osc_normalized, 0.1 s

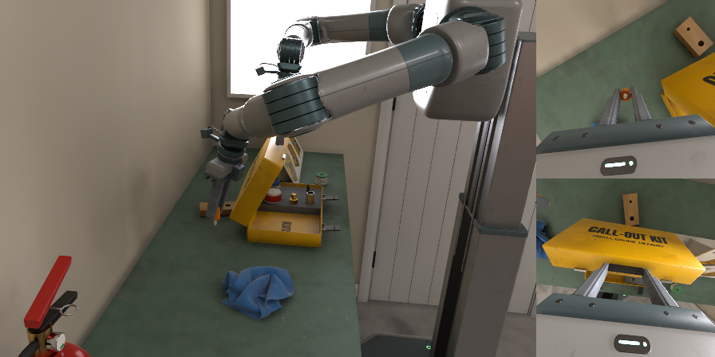R 497 -118 278, 7 0 -100, 1 -100 0, 80. L 644 168 149, 25 -9 -96, -34 -94 0, 25. Base. Camera 380 1325 738, 10 -92 -38, -99 -12 3

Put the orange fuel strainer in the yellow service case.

[0.123, 0.000, 0.016, 0.001, 0.012, 0.001, -0.09, -0.145, -0.008, -0.001, 0.000, 0.000, 0.000, 0.70, 0.000, 0.000, 0.000]
